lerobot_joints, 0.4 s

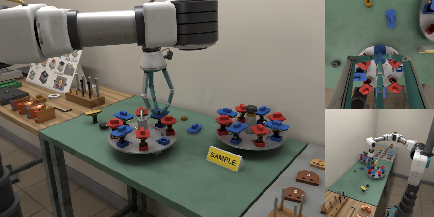R joints 97 44 -97 102 -92 85 -7, 514 -141 105, 5 -3 -100, -41 -91 1, 9, tips 0 -10 199, 10 7 199, -8 6 198. Torso joints 326. Base. Camera -133 -880 496, 63 69 -36, 73 -68 -3
{"j1.pos": 96.7, "j2.pos": 43.9, "j3.pos": -96.6, "j4.pos": 102.0, "j5.pos": -92.3, "j6.pos": 85.5, "j7.pos": -7.4, "grip.pos": 5, "thumb_x.pos": 0.0, "thumb_y.pos": -10.1, "thumb_z.pos": 198.7, "index_x.pos": 9.6, "index_y.pos": 6.9, "index_z.pos": 199.2, "middle_x.pos": -8.2, "middle_y.pos": 5.9, "middle_z.pos": 198.3, "t1.pos": 326.2, "forward.pos": 0.0, "left.pos": 0.0, "turn_left.pos": 0.0}

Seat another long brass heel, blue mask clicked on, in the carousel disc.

{"j1.pos": 97.0, "j2.pos": 43.9, "j3.pos": -96.4, "j4.pos": 102.1, "j5.pos": -92.0, "j6.pos": 85.9, "j7.pos": -7.4, "grip.pos": 8, "thumb_x.pos": 0.0, "thumb_y.pos": -13.2, "thumb_z.pos": 198.9, "index_x.pos": 10.9, "index_y.pos": 8.1, "index_z.pos": 199.6, "middle_x.pos": -10.6, "middle_y.pos": 7.2, "middle_z.pos": 198.6, "t1.pos": 326.1, "forward.pos": 0.0, "left.pos": -0.1, "turn_left.pos": 0.0}
